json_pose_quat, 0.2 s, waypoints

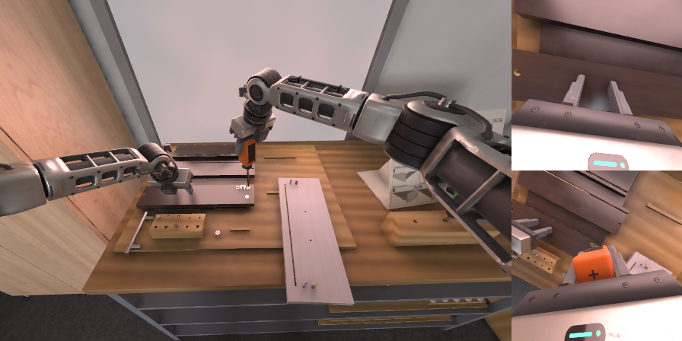R 605 -28 207, 30 21 -93, 57 -82 0, 42. L 597 192 54, 36 -5 -93, -14 -99 0, 44. Base. Camera 121 -9 541, 75 -7 -66, -10 -99 0
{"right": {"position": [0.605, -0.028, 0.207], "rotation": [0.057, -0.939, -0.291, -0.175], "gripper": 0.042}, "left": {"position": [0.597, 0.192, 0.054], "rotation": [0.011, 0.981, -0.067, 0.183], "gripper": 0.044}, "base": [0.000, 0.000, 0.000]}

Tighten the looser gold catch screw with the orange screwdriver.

{"right": {"position": [0.608, -0.016, 0.218], "rotation": [0.057, -0.939, -0.292, -0.176], "gripper": 0.032}, "left": {"position": [0.595, 0.193, 0.036], "rotation": [0.011, 0.982, -0.064, 0.176]}}
